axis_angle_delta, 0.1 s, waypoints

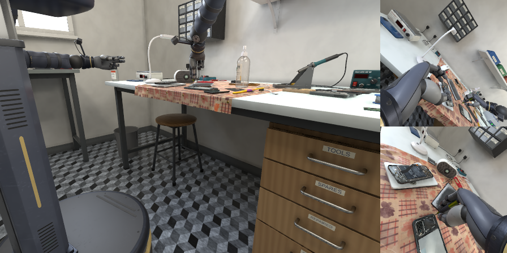R 586 -169 819, 15 8 -99, 82 55 17, 5, tips 15 36 124, 24 57 126, 6 54 125, -10 41 62, -21 40 57. L 471 229 904, 29 -96 0, -96 -29 0, 35, tips 15 -22 124, 24 -72 125, 6 -72 125, -10 -40 66, -22 -39 59. Base. Camera -283 -670 856, 82 49 -29, 52 -86 0

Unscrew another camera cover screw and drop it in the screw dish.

right position: 0.0 -0.1 -0.3; rotation: -0.56 0.80 -0.20 0.2; gripper: 0.1; thumb: 0.1 0.7 -0.1; index: -0.1 -0.5 -0.2; middle: 0.1 -0.2 -0.1; ring: 0.0 0.0 0.0; little: 0.0 0.0 0.0
left position: 0.0 0.0 0.0; gripper: 3.5; thumb: 0.0 -0.1 0.0; index: 0.0 0.0 0.0; middle: 0.0 0.0 0.0; ring: 0.0 0.0 0.0; little: 0.0 0.0 -0.1
base: 0.0 0.0 0.1
